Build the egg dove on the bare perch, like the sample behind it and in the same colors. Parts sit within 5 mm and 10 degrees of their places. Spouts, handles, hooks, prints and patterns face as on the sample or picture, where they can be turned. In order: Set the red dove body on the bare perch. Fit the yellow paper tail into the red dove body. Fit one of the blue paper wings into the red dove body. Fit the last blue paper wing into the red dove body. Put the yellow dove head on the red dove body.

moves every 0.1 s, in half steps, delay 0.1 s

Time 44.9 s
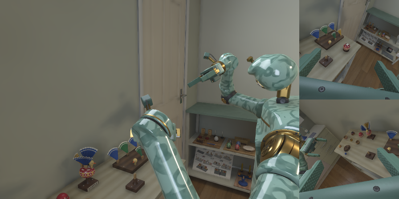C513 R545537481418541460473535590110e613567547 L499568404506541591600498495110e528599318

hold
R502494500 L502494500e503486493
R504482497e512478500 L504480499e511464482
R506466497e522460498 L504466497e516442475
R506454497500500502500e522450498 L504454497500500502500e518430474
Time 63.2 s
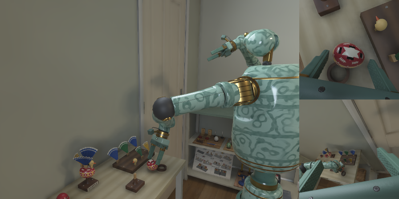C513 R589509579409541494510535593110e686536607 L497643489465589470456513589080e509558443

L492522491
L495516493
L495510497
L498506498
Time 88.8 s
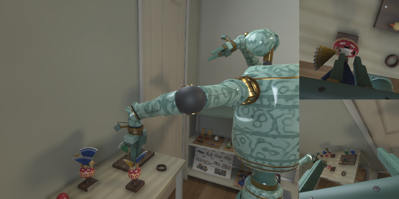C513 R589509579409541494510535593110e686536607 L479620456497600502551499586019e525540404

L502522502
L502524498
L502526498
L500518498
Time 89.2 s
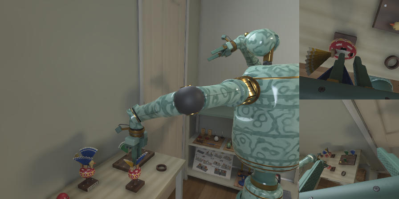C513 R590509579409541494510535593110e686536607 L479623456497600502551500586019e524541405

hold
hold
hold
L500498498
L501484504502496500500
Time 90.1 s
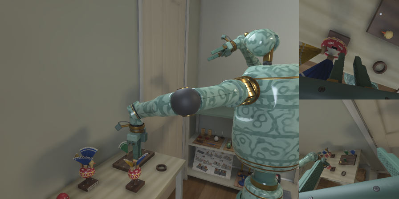C513 R589509579409541494510535593110e686536607 L479620466498600502522499597019e521543409

L500502567502418498500
L500504565502416498505
L500504567502416500500
L500504567502418500506
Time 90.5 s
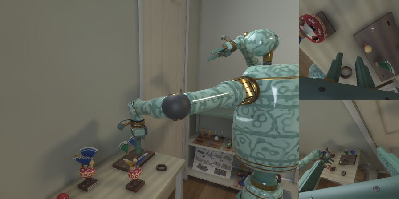C513 R589509579409541494510535593110e686536607 L479621481498600502460497592027e515550419

L498504567502418498500e477518553
L498504567502416498506
L498504567500416498500
L500508565500418498506
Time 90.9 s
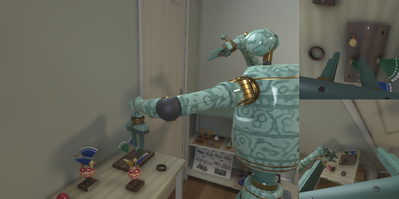C513 R589509579409541494510535593110e686536607 L478622496498600501413498550039e511554432

L498508565502418500500
L498508567502418500504
L498508567502418500500
L498508565502416500500
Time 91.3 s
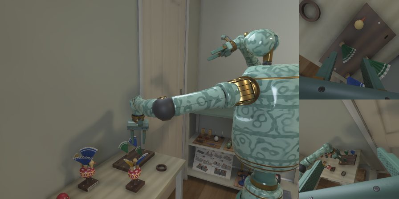C513 R589509579409541494510535593110e686536607 L478624511498600501401498489049e508557445

L498508565502416500500
L498510565502418500500
L498512565502418500500
L497512562502422500500
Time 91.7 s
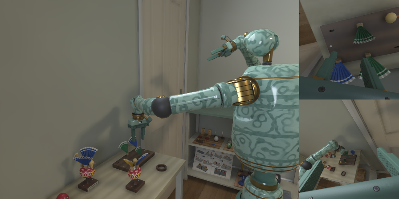C513 R589509579409541494510535593110e686536607 L477627526498600501427499432049e508559461

L496514554500444500500
L494516542500468500500
L496512523
L499506506502498502500
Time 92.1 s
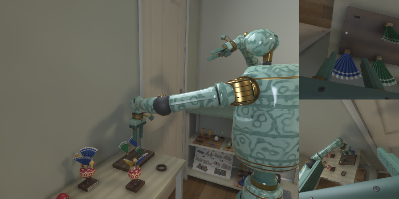C513 R589509579409541494510535593110e686536607 L476630535499600500449499414049e510561472

hold
hold
L500498500500500500500
hold
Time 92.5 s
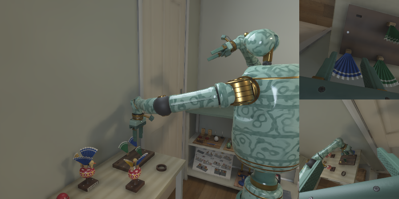C513 R589509579409541494510535593110e686536607 L476630535498600501449500414049e510561472

hold
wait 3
L502498498
hold
hold
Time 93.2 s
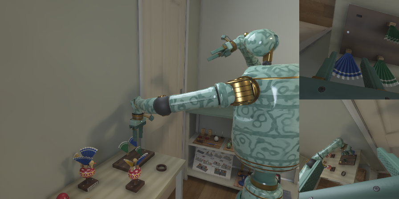C513 R589509579409541494510535593110e686536607 L476630535498600501449500414049e510561472

hold
L500506500500500500497
L500514500
L500528500500500500483
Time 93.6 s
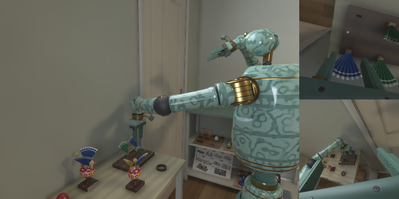C513 R589509579409541494510535593110e686536607 L476631535498600501449500414046e511562472

L500540500500500500479
L502546500
L502544500e507516515
L500532498
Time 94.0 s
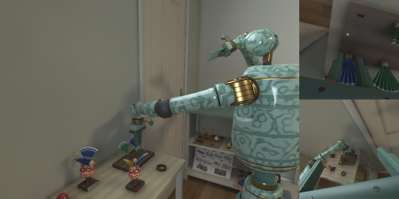C513 R589509579409541494510535593110e686536607 L476641535499600500449500414025e512566475

L500516500
L500508500
hold
hold
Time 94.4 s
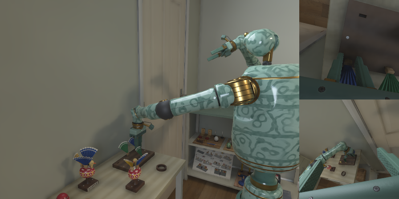C513 R589509579409541494510535593110e686536607 L476644535498600501449500414025e513567476

L502498498500500500475
hold
hold
hold
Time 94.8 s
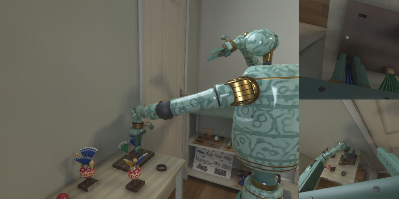C513 R589509579409541494510535593110e686536607 L476644535498600501449500414014e513567475

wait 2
L500492500
L500484500
L500474500
L500466500
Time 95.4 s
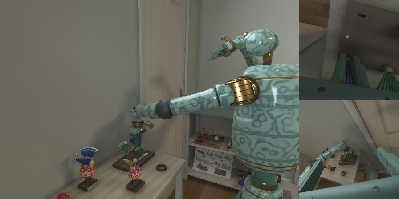C513 R589509579409541494510535593110e686536607 L476641535498600501449500414014e512566475

L500456500
L499448496
L501436482
L503432459
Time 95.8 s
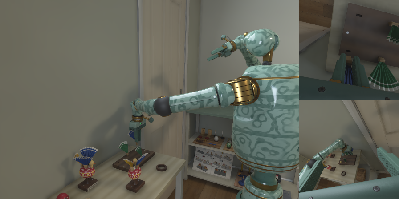C513 R589509579409541494510535593110e686536607 L476627532498600501449500414014e510560470

L503438430500500502500
L505450407
L505464395502500502500
L504474391502500502500
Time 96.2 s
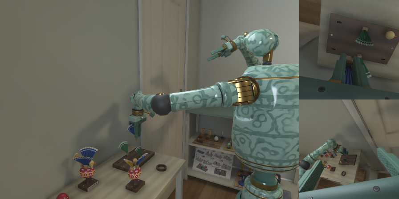C513 R589509579409541494510535593110e686536607 L477617512495600503449500414014e507554448

L504482389500500502500
L503488387500500502500
L505492387
L503496387502500502500
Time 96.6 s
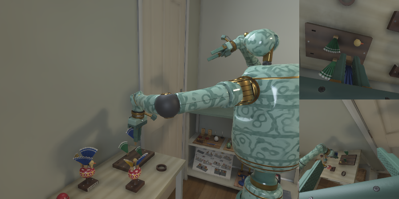C513 R589509579409541494510535593110e686536607 L478615491494600503449499414014e513549425

L502498390
L502500388501500504500
L502504390501500504500
L501506396502500502500e549476436
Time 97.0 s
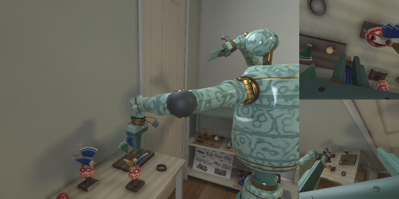C513 R589509579409541494510535593110e686536607 L478615466491599505449499414014e523542407

L498508415
L497510440
L496510470
L499504492
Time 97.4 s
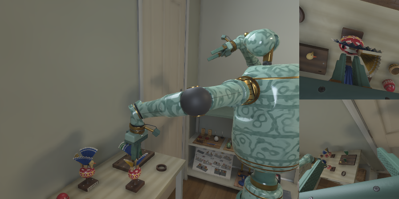C513 R589509579409541494510535593110e686536607 L477617453491599506449500414014e529540400

L500502500
L500500500500500502500
hold
hold
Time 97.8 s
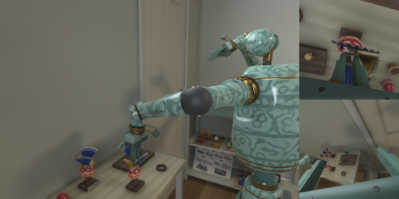C513 R589509579409541494510535593110e686536607 L477617453490599506449500414014e529540399

hold
L500504500498500498500
L500508500498502498500
L500510500
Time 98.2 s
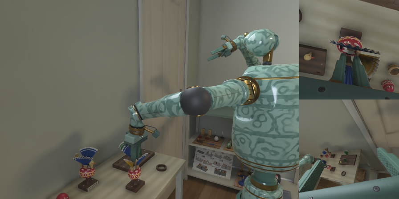C513 R589509579409541494510535593110e686536607 L477618453491599505448499414014e529540400

L500510500
L500510500
L500510500500498498500
L500510500500496498500
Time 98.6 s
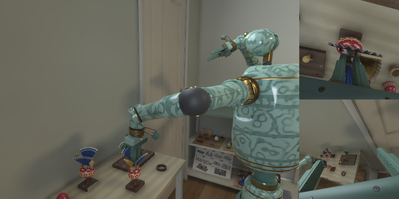C513 R589509579409541494510535593110e686536607 L477621453491600504449499414014e528541401

L500512500500496498500
L500514500500496498500
L500512500
hold
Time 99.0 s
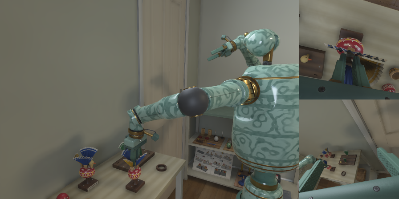C513 R589509579409541494510535593110e686536607 L477622453492600504451500413014e527541402

L502506498498500498500
hold
hold
L502502498
L502500500500500500510
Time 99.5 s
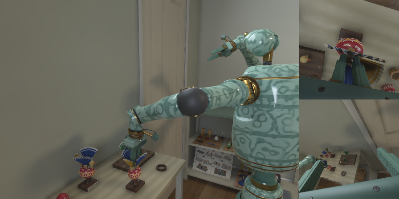C513 R589509579409541494510535593110e686536607 L477622453492600504451499413014e527541402

L502498500500500500505
hold
hold
hold
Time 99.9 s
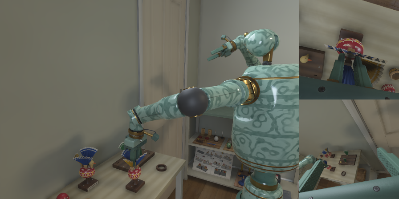C513 R589509579409541494510535593110e686536607 L477622453492600504451499413019e527541402

L502494498497502494500
L504482497491504485500
L507482505491504485500
L513492518
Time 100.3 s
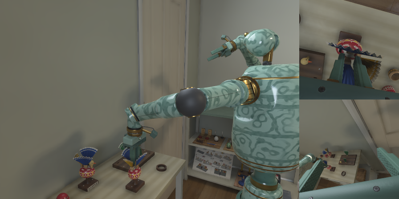C513 R589509579409541494510535593110e686536607 L478620453499600500449499414019e525542404

L512504518
L506514509
L500520502
L500522498
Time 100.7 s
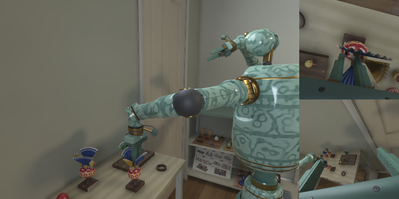C513 R589509579409541494510535593110e686536607 L479621456499600499449499414019e524542405

L500522498
hold
L502510498
hold
hold
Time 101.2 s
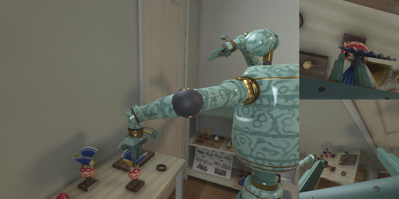C513 R590509579409541494510535593110e686536607 L479623456499600499449499414019e524543406

L502506498
L502496498500500498500
L502480502500496498500
L508454519505476495500
L515438538511452492506
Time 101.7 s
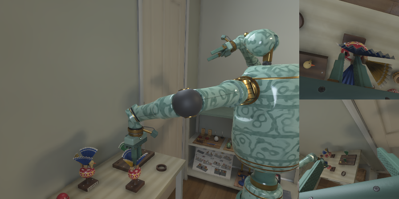C513 R589509579409541494510535593110e686536607 L479618458501600500456501410019e524542405

L515444556512432490500
L507460568511422484512
L494492574512420479500
L484524576512420477510
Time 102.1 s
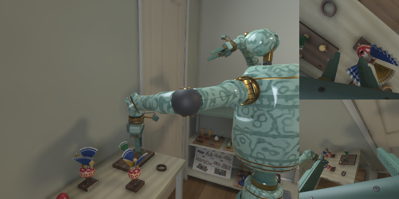C513 R589509579409541494510535593110e686536607 L481610470507599511504510401037e521543410

L480548567510420476500
L478560557507420474503
L478568547505422473500
L479568541505426473500e478526547
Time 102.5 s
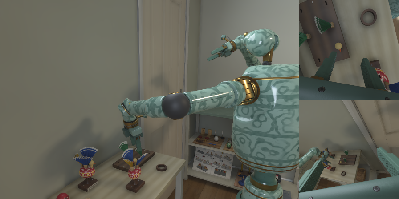C513 R589509579409541494510535593110e686536607 L477621484516596524562509422050e515550421

L483558530502444479500
L489544516502466487500
L495528505501484494500
L498512500
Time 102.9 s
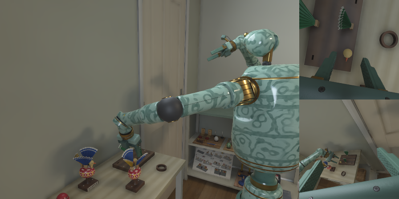C513 R589509579409541494510535593110e686536607 L473633490520593532586499450050e512554427

hold
hold
hold
L500504498500500500495
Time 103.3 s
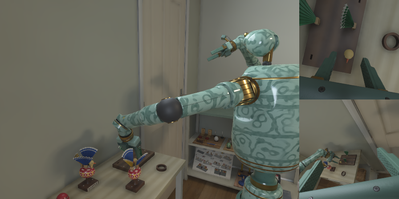C513 R589509579409541494510535593110e686536607 L473633490519593532587499450050e512554427

L502510500500500500483
L502518502
L502524502
L502528502
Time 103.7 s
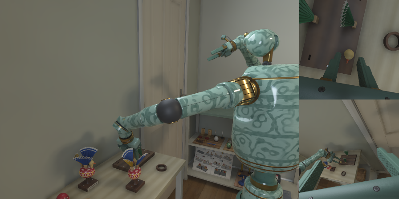C513 R589509579409541494510535593110e686536607 L474638490520593532586499450033e512556429

L502528502
L502520502
L502510502500500500497
L500504500500500500497
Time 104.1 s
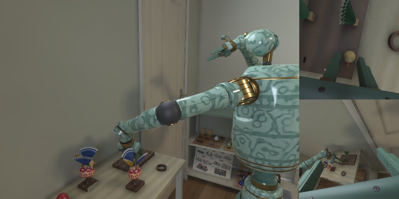C513 R589509579409541494510535593110e686536607 L474642490520593532586499450032e512558430

hold
hold
L500500500500500500470
hold
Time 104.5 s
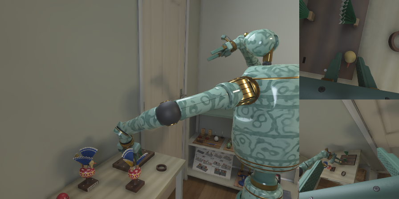C513 R589509579409541494510535593110e686536607 L474642490520593532587499450021e512558430

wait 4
L502492498
L502484498
L500474500
L502466500
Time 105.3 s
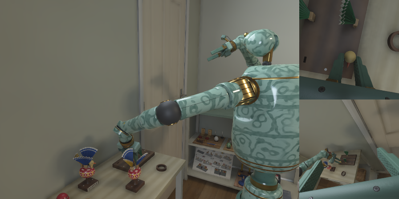C513 R589509579409541494510535593110e686536607 L474640490520593532587499450021e512557429

L502456500
L500450500500504502500
L500452498500526512500
L501458494498550523500
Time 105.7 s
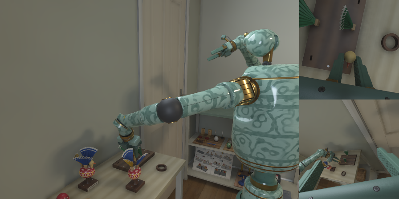C513 R589509579409541494510535593110e686536607 L474630490519593532585501447021e513553426

L502462491497566527500
L504466489495572529500
L506470487493576528500
L507472484490578524500
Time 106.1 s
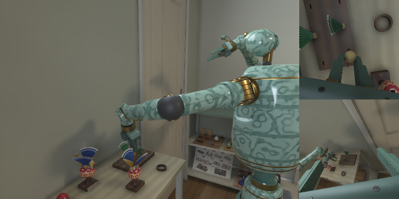C513 R589509579409541494510535593110e686536607 L474622488512597521546513412021e513550423

L509472480490578522500
L510474478490578520500
L512476475487578517500
L513480471484580515500
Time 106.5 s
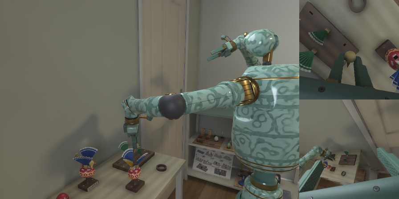C513 R589509579409541494510535593110e686536607 L476616484504600508485508401021e514549421

L513484469484580511500
L515488469481578508500
L514492467481578506500
L512494465480580504500
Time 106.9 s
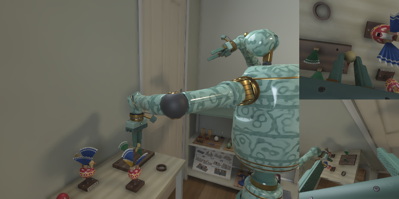C513 R589509579409541494510535593110e686536607 L480613476496600493426492434021e516547417

L511498463478578502500
L511500463475578498500
L508502464473578497500
L503506463473578495500
